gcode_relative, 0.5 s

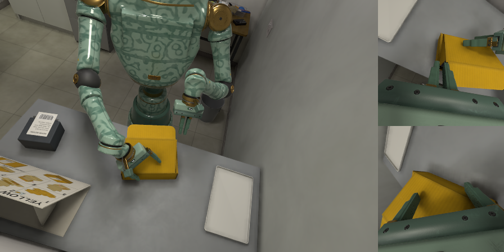R 569 -5 90, 10 59 -80, 51 -72 -47, 100. L 442 126 188, 52 -10 -85, -4 -99 9, 9. Base. Camera 896 -11 901, -55 19 -82, 5 98 19

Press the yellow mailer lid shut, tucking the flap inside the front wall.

T2 G91 G1 X-52.4 Y-86.9 Z0.1 A-7.9 B-5.7 C-4.8 S0.0
